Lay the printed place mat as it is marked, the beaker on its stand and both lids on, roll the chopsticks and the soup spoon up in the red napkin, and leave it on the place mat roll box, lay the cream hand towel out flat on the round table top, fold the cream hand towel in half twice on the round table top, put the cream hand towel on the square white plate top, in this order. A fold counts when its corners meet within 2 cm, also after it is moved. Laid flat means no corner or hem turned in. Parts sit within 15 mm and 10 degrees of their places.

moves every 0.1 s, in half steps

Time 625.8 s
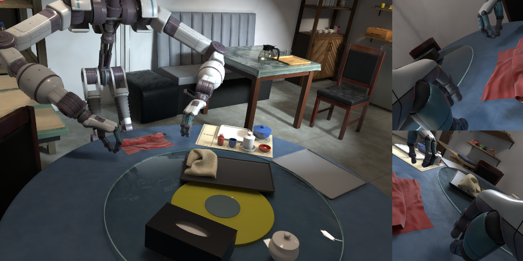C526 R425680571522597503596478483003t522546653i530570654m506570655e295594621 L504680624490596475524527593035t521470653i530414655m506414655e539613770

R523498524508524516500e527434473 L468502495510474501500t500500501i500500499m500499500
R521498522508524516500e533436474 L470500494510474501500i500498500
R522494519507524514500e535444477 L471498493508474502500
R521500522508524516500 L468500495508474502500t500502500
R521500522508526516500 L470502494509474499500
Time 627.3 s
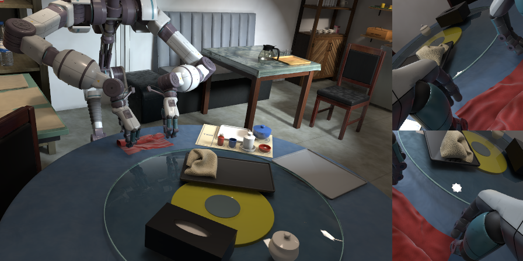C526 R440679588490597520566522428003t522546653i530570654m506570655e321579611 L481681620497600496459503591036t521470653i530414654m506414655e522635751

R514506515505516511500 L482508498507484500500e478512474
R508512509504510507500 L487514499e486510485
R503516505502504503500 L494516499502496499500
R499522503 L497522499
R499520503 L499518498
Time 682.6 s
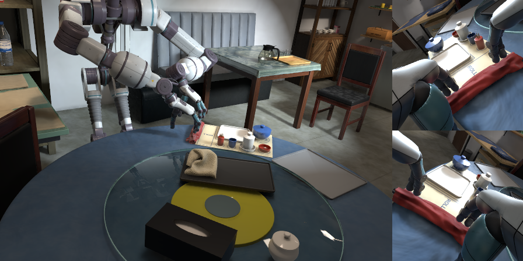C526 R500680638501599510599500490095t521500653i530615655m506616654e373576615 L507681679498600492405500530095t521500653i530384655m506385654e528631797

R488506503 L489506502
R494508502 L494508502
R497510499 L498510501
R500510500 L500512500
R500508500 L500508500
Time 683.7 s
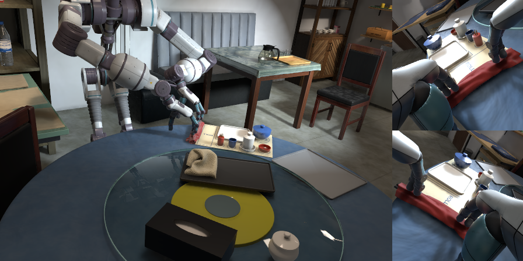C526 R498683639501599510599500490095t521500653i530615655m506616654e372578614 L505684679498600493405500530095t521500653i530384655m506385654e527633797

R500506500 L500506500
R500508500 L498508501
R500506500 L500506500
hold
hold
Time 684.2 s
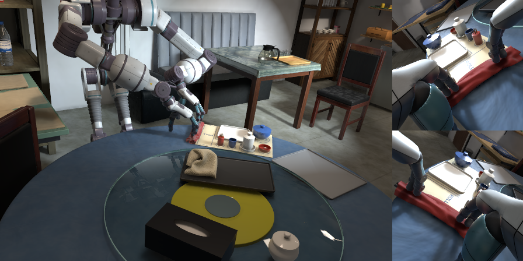C526 R498685639501599510599500490095t521500653i530615655m506616654e372579615 L506686679498600492405500530095t521500653i530384655m506385654e527633797

hold
R500502500 L500502500
R500506500 L500504500
L500504500
L500502500
hold
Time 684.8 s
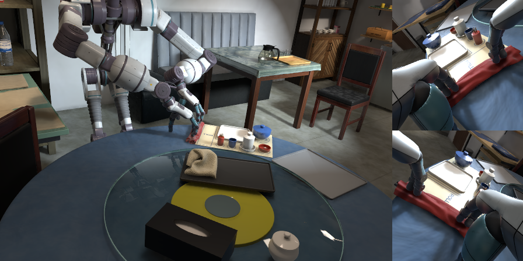C526 R498685639501599510599500490095t521500653i530615655m506616654e372579615 L506686679498600492405500530095t521500653i530384655m506385654e526633798

hold
hold
R500504500 L500504500
R500506500 L500506500
hold
hold
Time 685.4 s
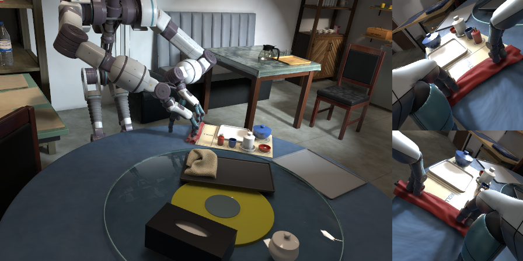C526 R498686639501599510599500490095t521500653i530615655m506616654e372580615 L506687679498600492405500530095t521500653i530384655m506385654e526633798

hold
hold
R500504500 L500504500
R500506500 L500506500
hold
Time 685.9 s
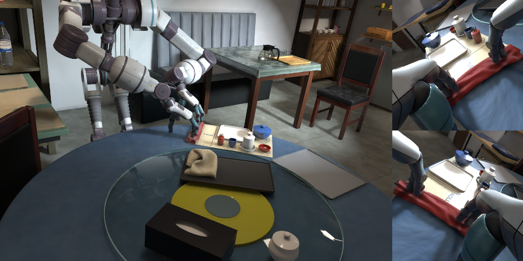C526 R498687639501599510599500490095t521500653i530615655m506616654e372580615 L506687679498600492405500530095t521500653i530384655m506384654e526633798

hold
hold
hold
hold
R500504500 L500504500
R500506500 L500506500m500500501
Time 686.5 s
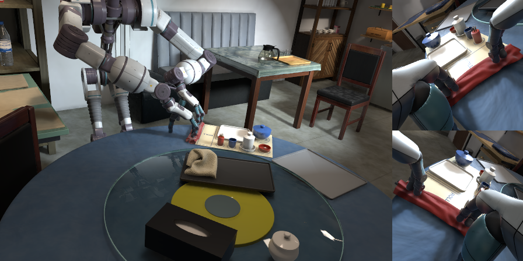C526 R498687639501599510599500490095t521500653i530615655m506616654e372580615 L506688679498600492405500530095t521500653i530384655m506384654e526634798

L500506500
hold
hold
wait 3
R500504500
R500508500m501499500
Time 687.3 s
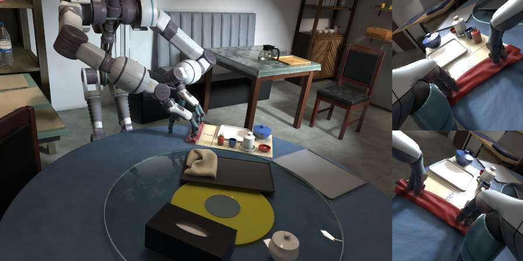C526 R498688639501599510599500490095t521500653i530615655m506616654e372581615 L506688679499600492405501530095t521500653i530384655m506384655e526634798

hold
hold
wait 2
R502500499 L502504499
R504500499m499499501 L502502499m499501500
R506498498 L504500499
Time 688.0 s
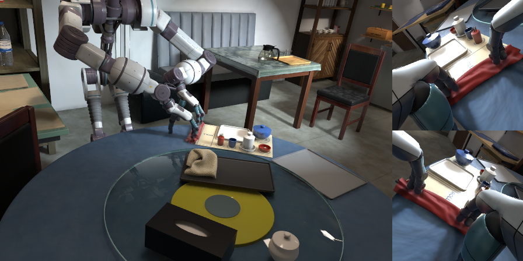C526 R498688639501599510599500490095t521500653i530615655m506616654e372581615 L506688679499600492405501530095t521500653i530384655m506384655e526634798

R508496497m499500500 L507498500
R508496497 L511498498
R511498498 L511498498m500499500
R511498498 L512498500
R512498497 L512500500m501499500
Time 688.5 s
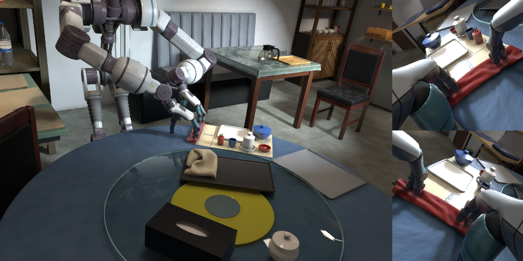C526 R501687638501599510599500490095t521500653i530615655m505615655e374581616 L508687679498600492405500530095t521500653i530384655m505385655e527633798

R512500497 L513500498
R513502498e514496503 L512502497
R512502497e514496503 L512502497
R512504497i500502499e512498504 L511504498
R511506498 L512504500
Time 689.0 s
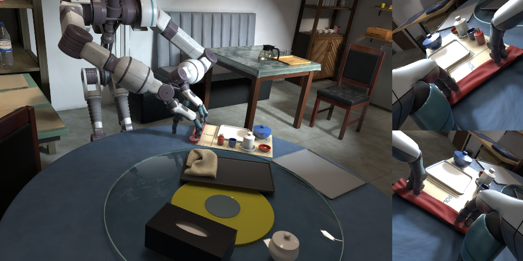C526 R503687637501599510599500490094t521500653i530614655m505615655e377580616 L511687678498600492405500530095t521500653i530384655m506385655e527632799

R511508498i499503499 L510506501
R511508498 L509508499
R511510498i499502500 L511508498m499499500
R511508498 L511508498
R508510497i500500501 L512508500
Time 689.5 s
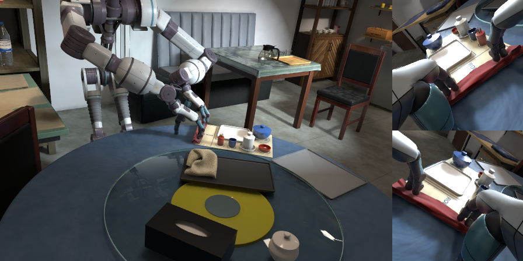C526 R506687637502599510599499490096t521500653i529617654m505616655e379581617 L513688678498600492405501530095t521500653i530385655m506385654e528631799

R509510499 L512510500
R509510499i501499501 L512512497
R509510499 L511512498m500499500
R507510500i501499500
R506508501 L503510501
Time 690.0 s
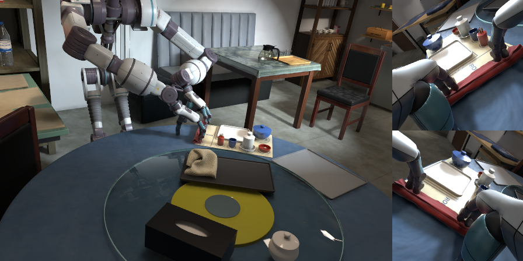C526 R508688636502599510599499490095t521500653i530617655m505614654e381582618 L516689678499600492405501530096t521500653i530383654m505383654e528631800

Rm500502500 Li500502500
Ri501499500 Lm500501500
L500506500
Rm501503501
Li500503501
R501506502m500503501 L502506499
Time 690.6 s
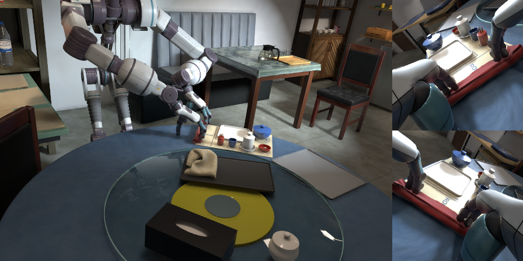C526 R508688636502599510599499490095t521500653i530616655m506615654e381582618 L516689678499600492405501530096t521500653i530383654m506384654e528631800

R503506501 L504506499
R507506500 L506508498m500501501
R511508498m500503500 L509508499e506492498
R512508497m499503500 L513508498
R512506497i499500500 L515508497
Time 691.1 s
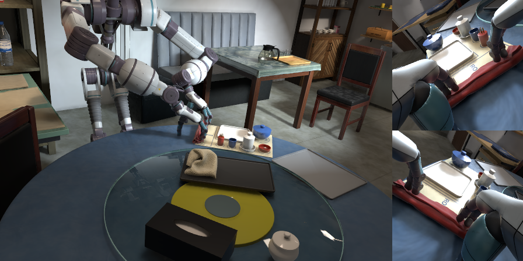C526 R510688636502599510599499490095t521500653i530615655m506615654e383583619 L517689677499600492405501530093t521500653i530386655m506387654e529630800

R514506496 L515508497m500497500
R515508497m499503501 L516510499i500499500m500495501
R515508497 L518510498m500493501
R517510496m500505501 L518510498
R518510495 L519512497i500499500m499492501
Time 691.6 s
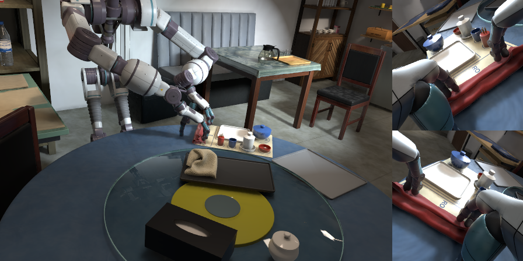C526 R513689635502599510599499490094t521500653i530615655m506613654e386583620 L520689677499600492405501530092t521500653i530385655m506389654e529629800

R518512495m500507501e518502510 L521512496m499491501
R518512495 L521512496m499489501
R518512495m499509500 L522512497m499487501
R518512498m499509500 L522512497m499486501
R517512496m499510500 L522512497m499485501
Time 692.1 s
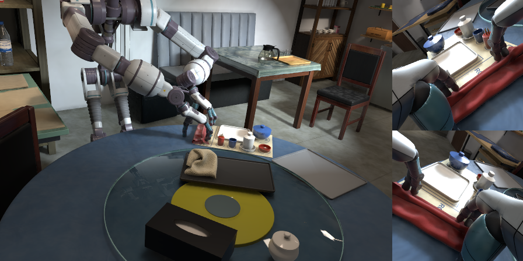C526 R517689634502599510599499490094t521500653i530615655m506614654e389584622 L524689677499600492405502530092t521500653i530385655m506389654e530628800

R517512496 L521512496m499484501
R517512496m500509501 L521512496m499484500
R517512496 L521512496
R514512496m500510501 L518514498m499487500
R511512498 L513512498
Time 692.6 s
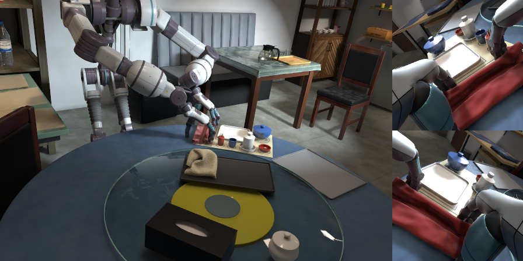C526 R520689634503599510599499490094t521500653i530615655m506615654e391585623 L527689676499600492405502530096t521500653i530384655m506382654e530627800

Lm499490501
L509512499
Rm499510500 Lm499491501
Ri501501500 Lm499492501
hold
R502510499 L507510500m499492500
R502506499m499509501 L506508501
